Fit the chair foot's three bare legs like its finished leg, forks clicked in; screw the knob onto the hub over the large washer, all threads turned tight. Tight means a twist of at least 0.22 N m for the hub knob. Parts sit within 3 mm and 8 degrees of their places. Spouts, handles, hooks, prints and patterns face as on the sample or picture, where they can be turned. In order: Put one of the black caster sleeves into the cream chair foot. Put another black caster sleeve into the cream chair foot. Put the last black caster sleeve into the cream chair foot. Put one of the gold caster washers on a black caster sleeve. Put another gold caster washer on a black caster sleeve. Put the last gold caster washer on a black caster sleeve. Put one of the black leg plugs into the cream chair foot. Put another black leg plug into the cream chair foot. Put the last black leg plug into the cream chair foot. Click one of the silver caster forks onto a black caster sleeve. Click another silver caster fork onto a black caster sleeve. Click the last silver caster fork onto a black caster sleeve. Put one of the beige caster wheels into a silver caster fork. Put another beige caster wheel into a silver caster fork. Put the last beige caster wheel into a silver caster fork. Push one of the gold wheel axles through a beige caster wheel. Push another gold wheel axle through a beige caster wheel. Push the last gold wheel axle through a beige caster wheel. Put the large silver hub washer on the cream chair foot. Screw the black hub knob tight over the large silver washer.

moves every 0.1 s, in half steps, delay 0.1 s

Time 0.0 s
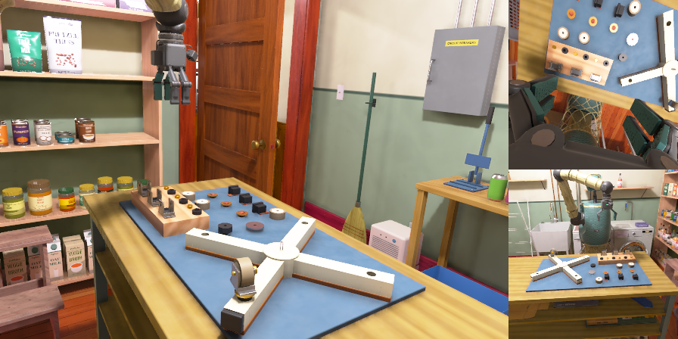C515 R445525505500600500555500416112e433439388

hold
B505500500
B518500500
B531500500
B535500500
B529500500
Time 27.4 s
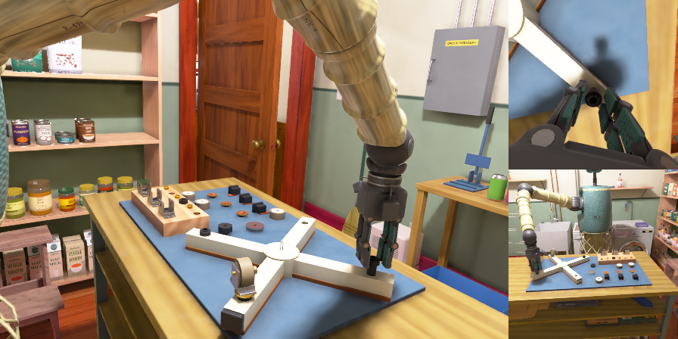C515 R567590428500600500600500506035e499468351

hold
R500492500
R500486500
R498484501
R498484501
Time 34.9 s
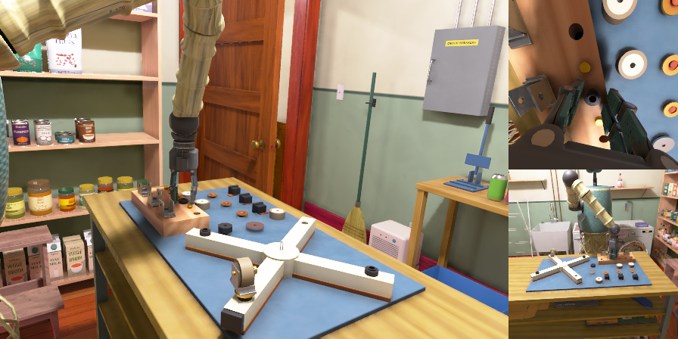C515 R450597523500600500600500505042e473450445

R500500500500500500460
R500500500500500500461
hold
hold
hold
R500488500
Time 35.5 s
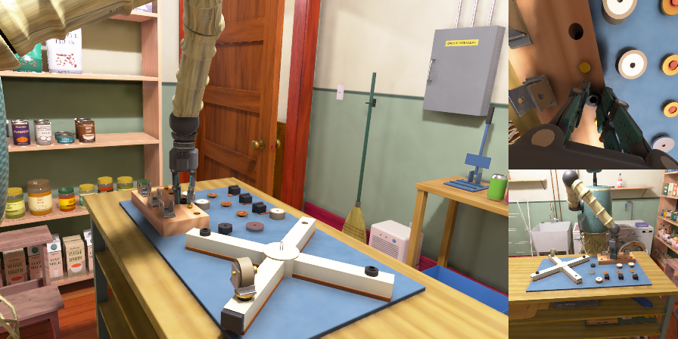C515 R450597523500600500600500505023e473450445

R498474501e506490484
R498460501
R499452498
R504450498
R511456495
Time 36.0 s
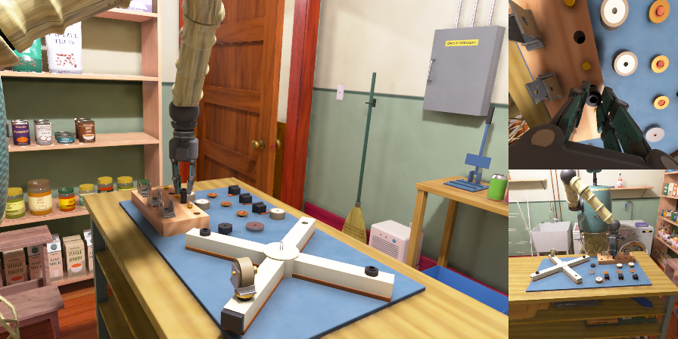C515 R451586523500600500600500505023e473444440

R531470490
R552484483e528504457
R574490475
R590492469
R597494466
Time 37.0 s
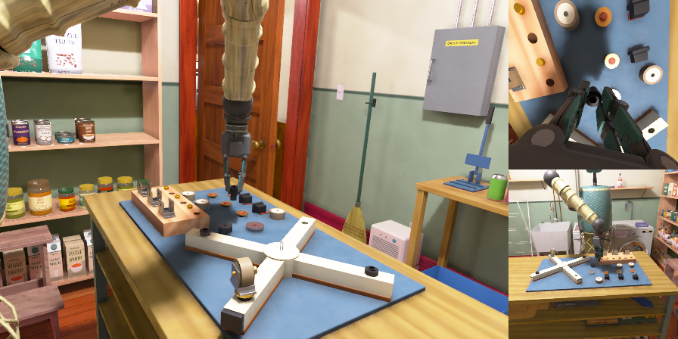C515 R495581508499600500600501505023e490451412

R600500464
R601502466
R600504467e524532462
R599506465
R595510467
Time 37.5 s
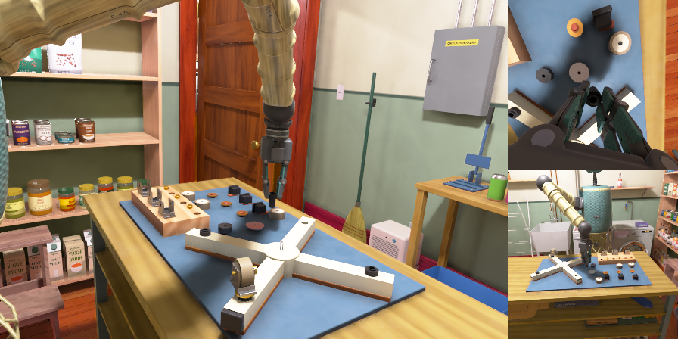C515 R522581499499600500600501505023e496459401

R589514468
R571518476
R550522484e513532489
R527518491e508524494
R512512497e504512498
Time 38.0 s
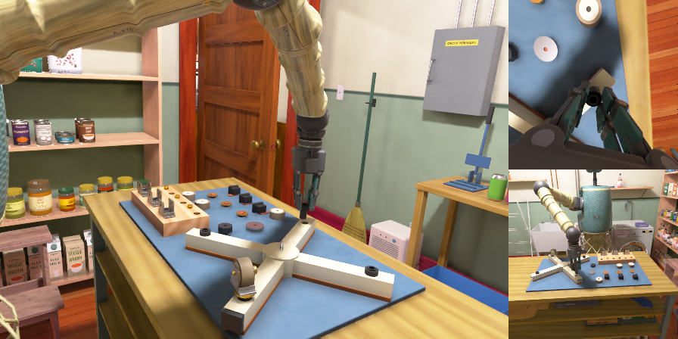C515 R540586493500600500600500505023e500467397

R502506499e501502502
hold
hold
hold
hold
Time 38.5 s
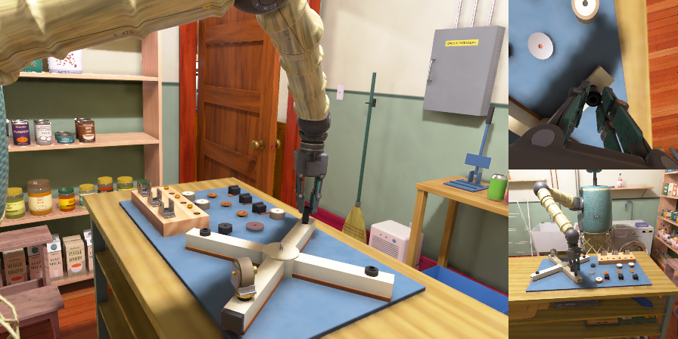C515 R540587493500600500600500505023e500467398

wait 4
R498498501
hold
hold
R498500501
hold
hold
R498502501
R498504501
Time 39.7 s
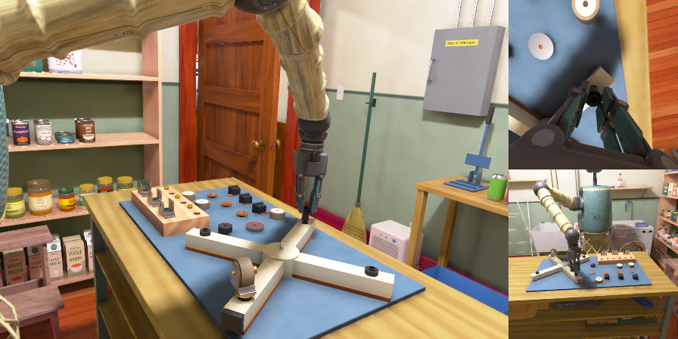C515 R540587493500600500600500505022e500467398

R498506501
R500506500
R500508500
R500508500
R498508501
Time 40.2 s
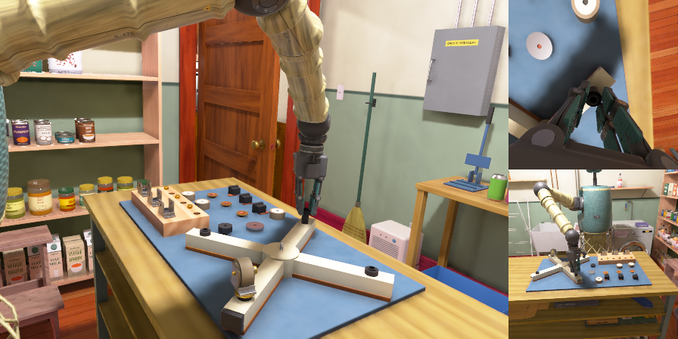C515 R540589493500600500600500505022e500468398

R498510501
hold
R500508500
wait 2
R500512500
R500516500
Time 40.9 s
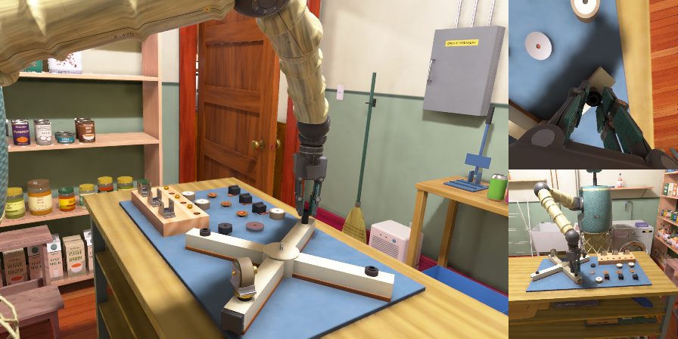C515 R540590493500600500600500505022e500468399

hold
R500512500
R500508500
R500504500500500500512
R498502501
hold
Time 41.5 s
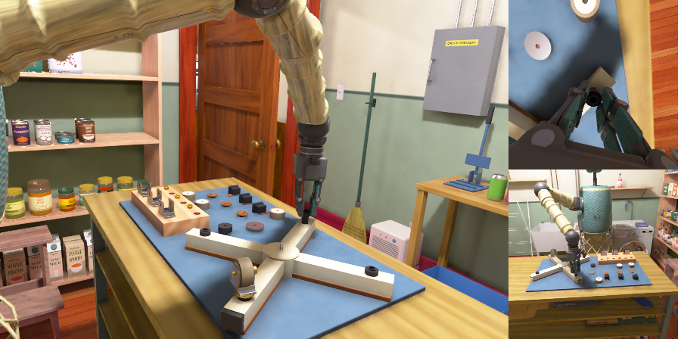C515 R540590493500600500600500505033e500468399

hold
hold
R500492500
R500488500
R500484500
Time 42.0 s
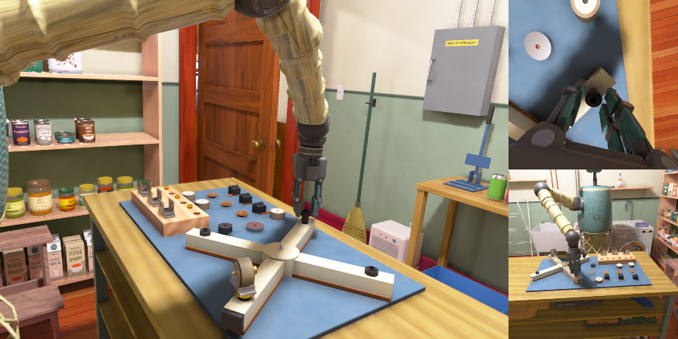C515 R540589493500600500600500505035e500467399

R498486501
R498490501
hold
hold
R500502500500500500483
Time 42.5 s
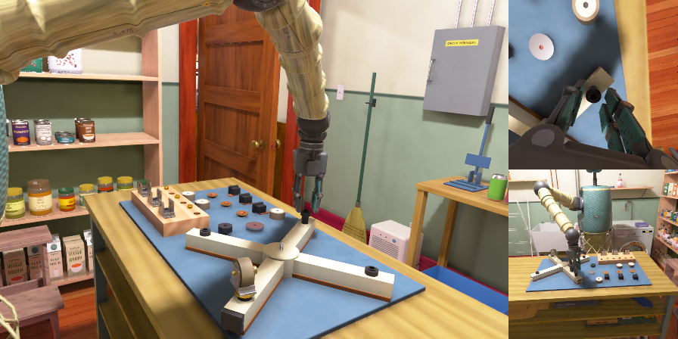C515 R540587493500600500600500505035e500466398

hold
hold
hold
hold
R498506501
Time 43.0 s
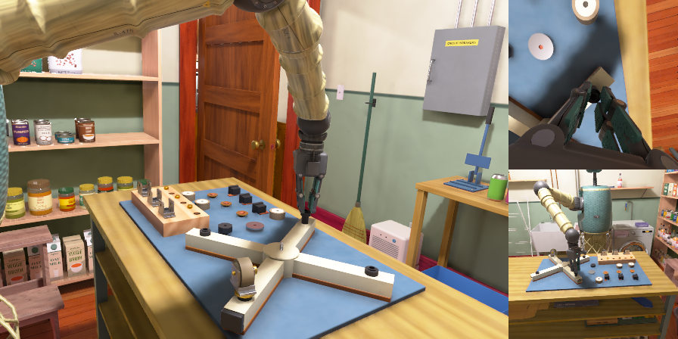C515 R540587493500600500600500505018e500466398

R498512501
R500520500
R500524500
R500536500e507526501
R500542500e508530503
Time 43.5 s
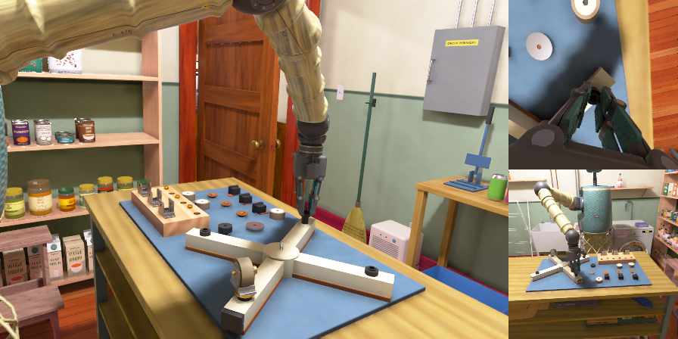C515 R540590493501600500600499505018e500468399

R502548499e506526508
R500550500
R499548498
R499544498
hold
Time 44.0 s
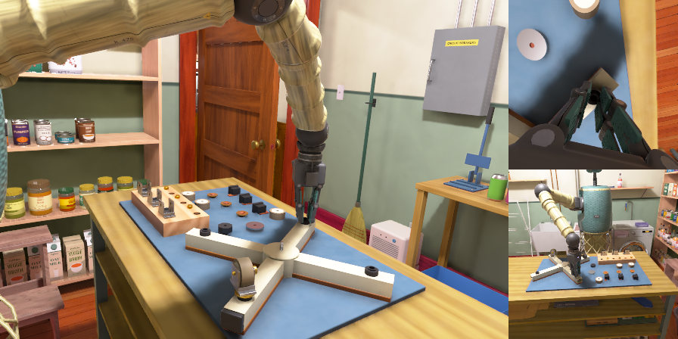C515 R540594493501600500600499505018e501471400

R500536500
hold
hold
R500524500499498503507
R498508501499500503515
R487484511501504502500
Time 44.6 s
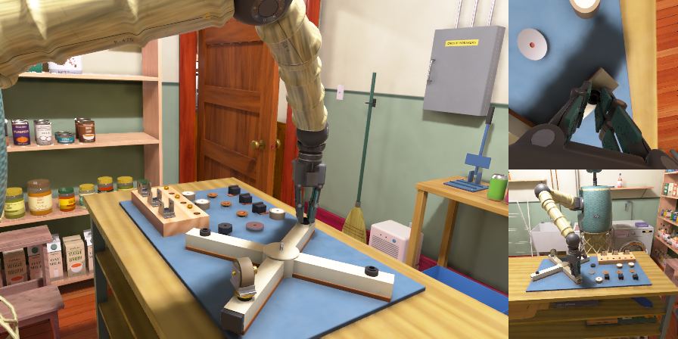C515 R540594493500600500600500506032e501471400

R473458522500508500516
R450450540500514500500e484462521
R429468555500522500508e481468538
R418490565500526500500e476470556
R415502568500526500500e474478566
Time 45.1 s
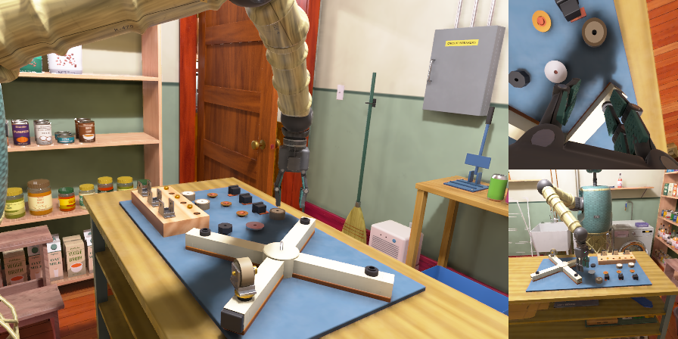C515 R525587505500600500599500489053e496462408

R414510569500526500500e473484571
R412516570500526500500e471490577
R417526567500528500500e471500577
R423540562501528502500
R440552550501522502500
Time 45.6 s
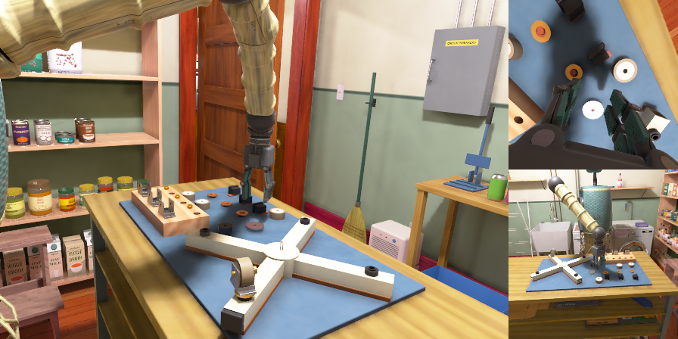C515 R502593523500600500593500464053e488461429

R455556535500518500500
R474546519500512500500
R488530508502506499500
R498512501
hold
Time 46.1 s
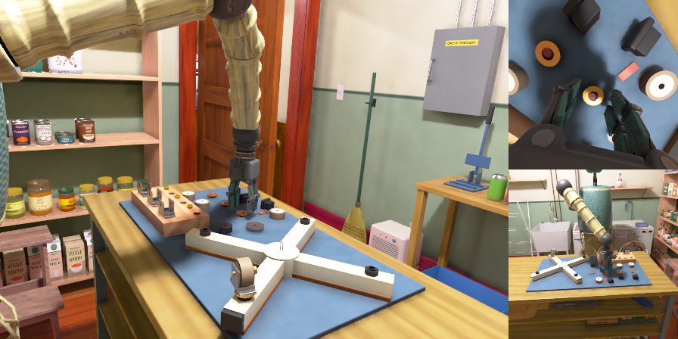C515 R496603528500600500589500455053e485465439

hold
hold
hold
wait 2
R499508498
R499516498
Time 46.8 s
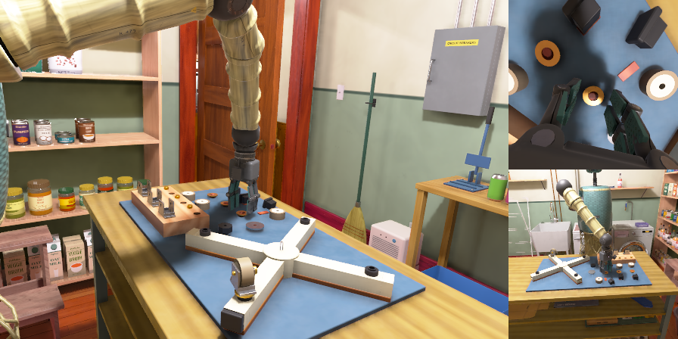C515 R496603528500600500589500455053e485465439

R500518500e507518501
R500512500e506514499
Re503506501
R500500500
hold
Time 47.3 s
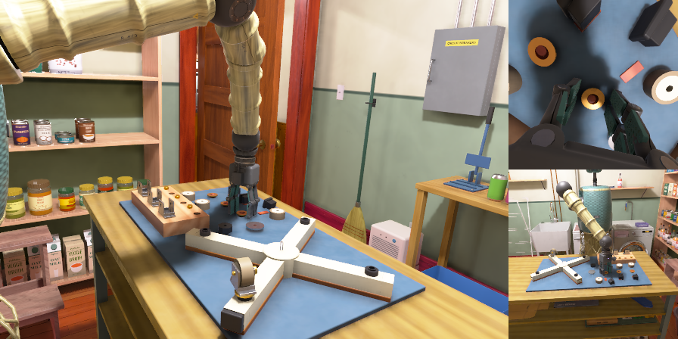C515 R496607528500600500589500455053e486467439

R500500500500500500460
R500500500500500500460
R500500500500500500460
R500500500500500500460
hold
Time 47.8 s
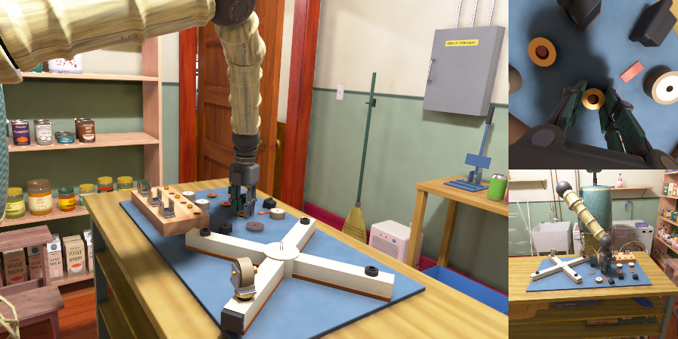C515 R496607528500600500589500455032e486468439

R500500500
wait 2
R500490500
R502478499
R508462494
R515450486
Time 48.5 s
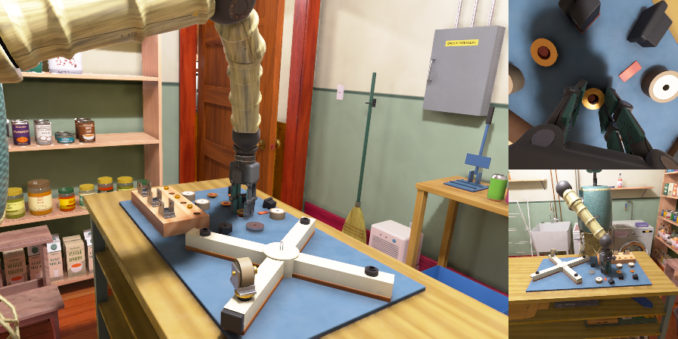C515 R496603528500600500589500455032e485464437

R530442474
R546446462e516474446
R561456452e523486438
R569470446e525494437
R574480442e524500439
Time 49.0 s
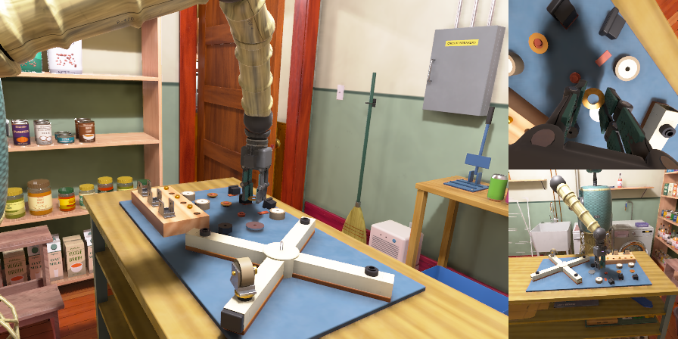C515 R508590518500600501589500455032e490458423

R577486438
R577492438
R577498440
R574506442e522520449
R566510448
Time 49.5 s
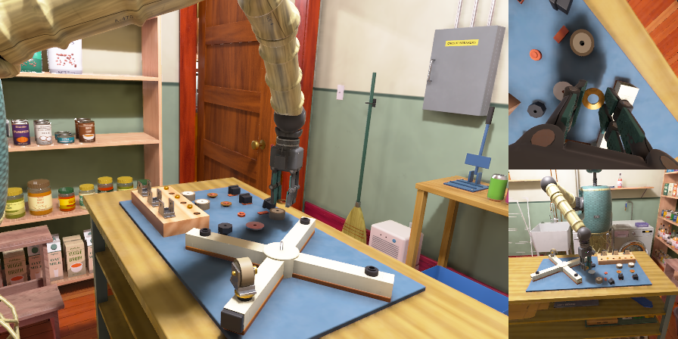C515 R529588502500600501589501455032e496461407

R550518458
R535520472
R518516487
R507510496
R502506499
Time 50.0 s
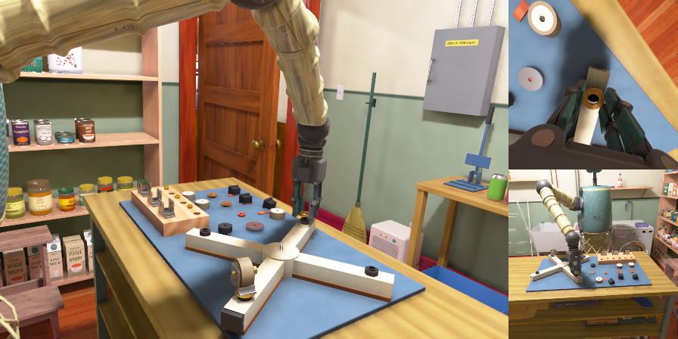C515 R540592493500600500589500455032e498465403

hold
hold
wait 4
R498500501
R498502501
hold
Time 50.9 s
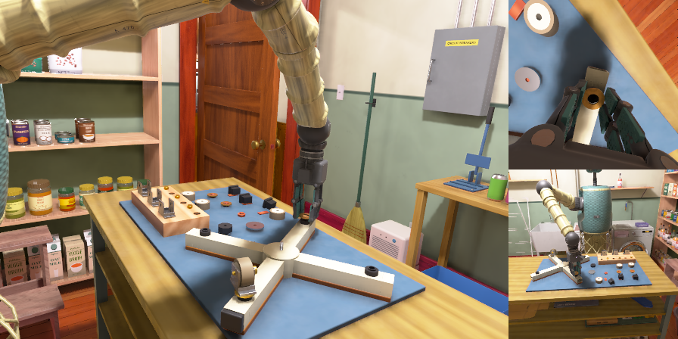C515 R540593493500600500589500455032e498465404

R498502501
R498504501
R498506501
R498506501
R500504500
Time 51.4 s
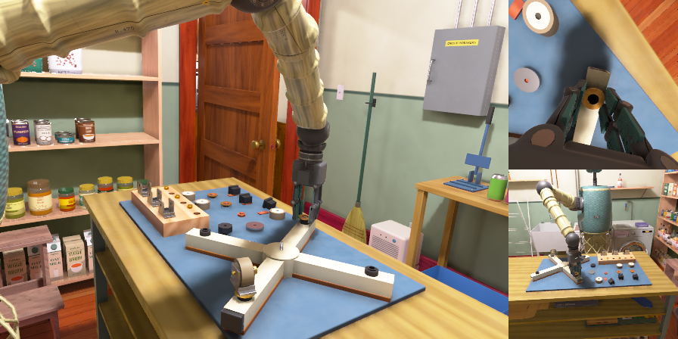C515 R540594493500600500589500455032e498466404

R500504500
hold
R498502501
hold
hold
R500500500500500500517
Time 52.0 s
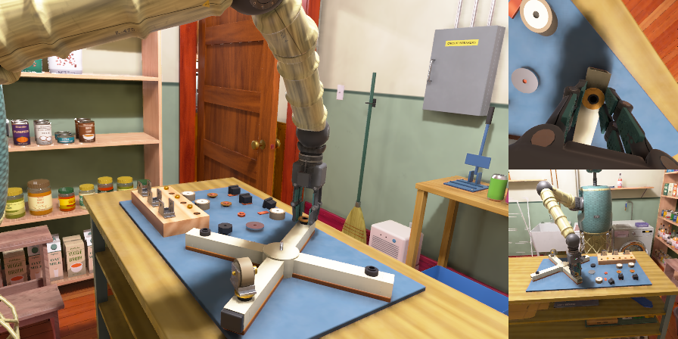C515 R540595493500600500589500455032e498466404

hold
hold
hold
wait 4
R495490504500498500500
R487480511500496500500
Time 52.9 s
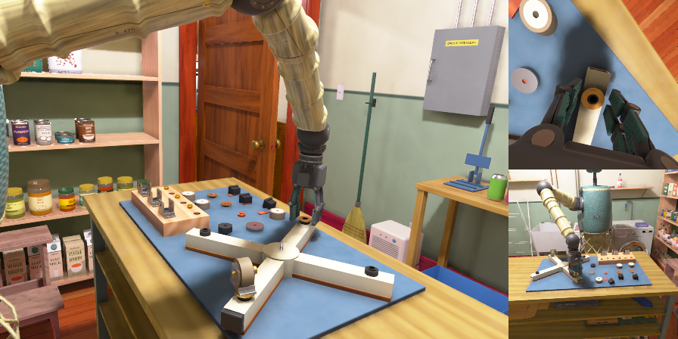C515 R540595493500600500589500455049e498466404

R471474527500490500500e495488507
R454474547500482500500e492490520
R442482564500476500500e487492537
R433492573500472500503e486498549
R430496575500472500500e485500552
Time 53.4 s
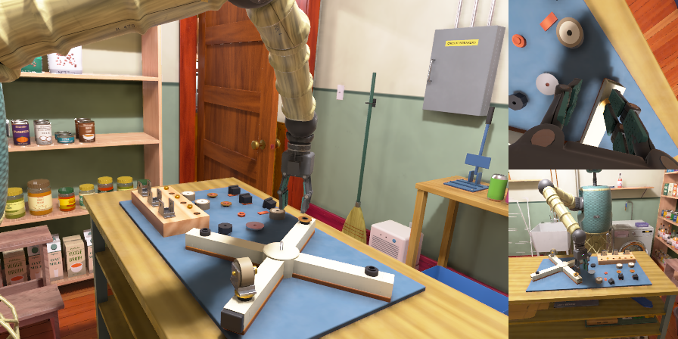C515 R529589505500600501595500470049e496464412

R430498575500472500500e484502554
R430500575500472500500e483508557
R430502575500472500500
R430502575500472500500
R431500574500472500500e481514556
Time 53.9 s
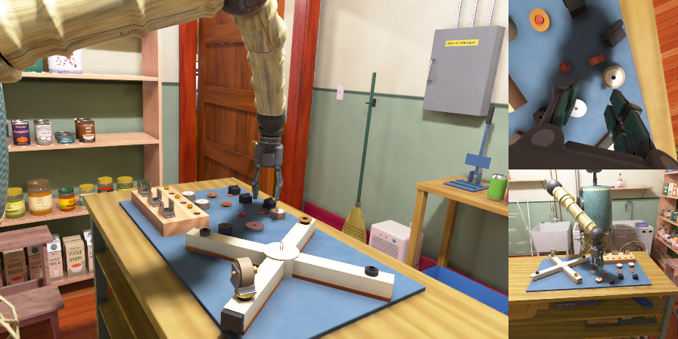C515 R509590525500600500600500496052e490465428

R429502573501470502500
R429506573501472502500
R430508575500472500500
R431508574502472499500e474522560
R430512575502472499500e474530557
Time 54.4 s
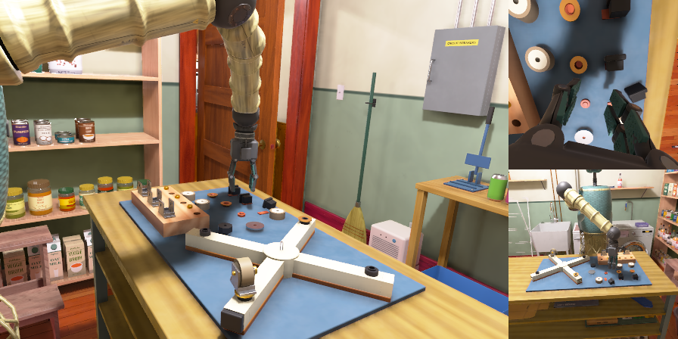C515 R490591545500600500597501524052e483470445

R432516571500472500500e471532559
R432520571500472500500e467534561
R435528567500472500500
R444536559502476499500
R458540543502482499500
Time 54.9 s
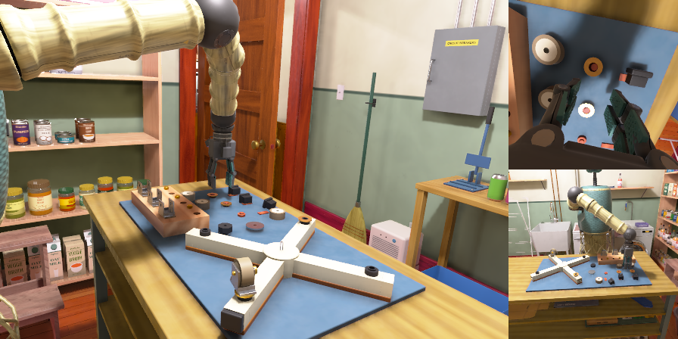C515 R472597565500600499588501548052e474480461

R477532525501488502500
R489522510501494502500
R499508503502498499500
hold
hold
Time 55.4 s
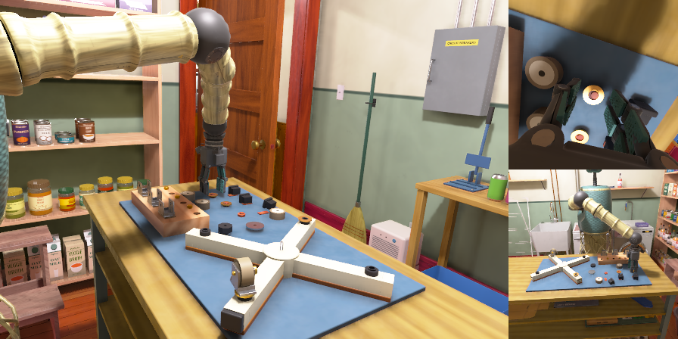C515 R467603570500600500583500555052e472485465

hold
hold
hold
R498508501
R498518501
R500518500
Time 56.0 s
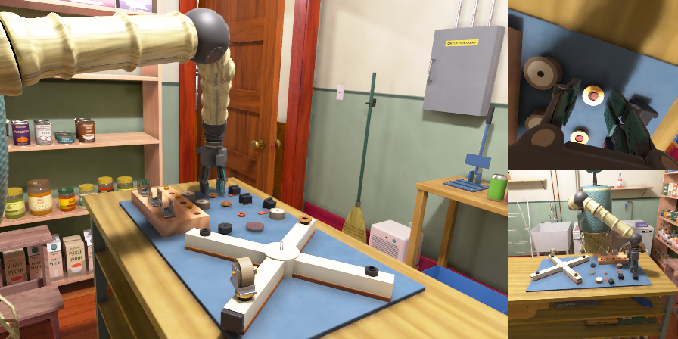C515 R467605570500600500583500555052e472486466

R500512500e504516500
Re504510498
hold
R500500500
R500500500500500500460
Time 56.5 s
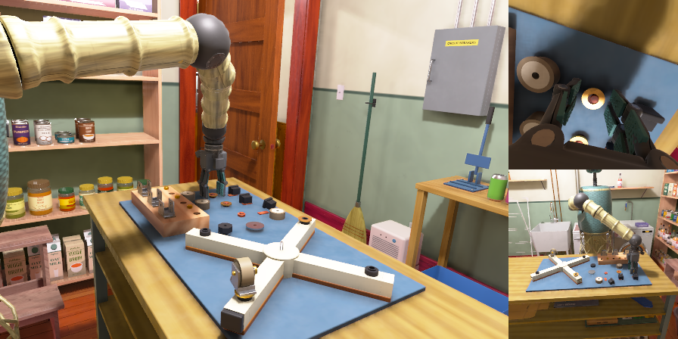C515 R467607570500600500583500555052e472488466

R500500500500500500460
R500500500500500500460
R500500500500500500465
hold
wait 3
R499490498
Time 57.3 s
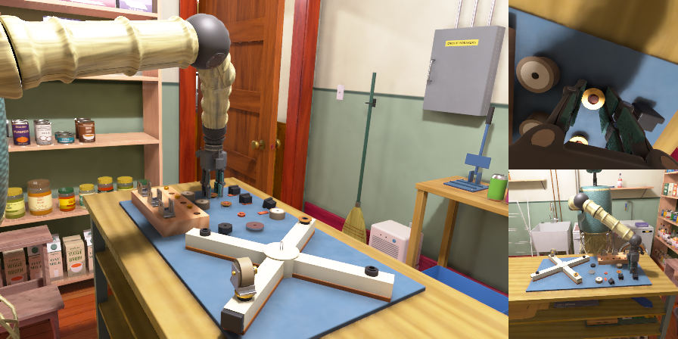C515 R467607570500600500583500555034e472488466

R500476496
R501460484
R501450466
R503448443
R504450422e533438435
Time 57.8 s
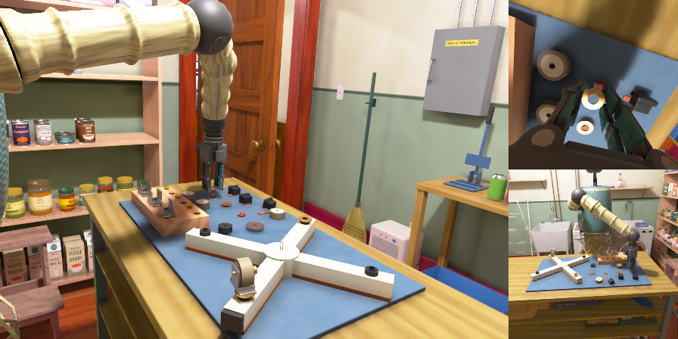C515 R468596562500600500583500555034e475476459

R506460408e536440424
R505472397e535444421
R505482391e532450420
R506486390e529454419
R508490389e525458419
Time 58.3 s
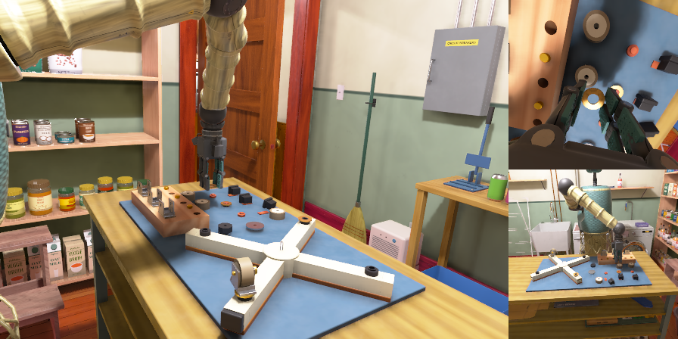C515 R469589534500600501583500555034e484460437

R508492389e522462418
R505494388e520464419
R506496390e518466418
R507500387e515470417
R507500387e513474413
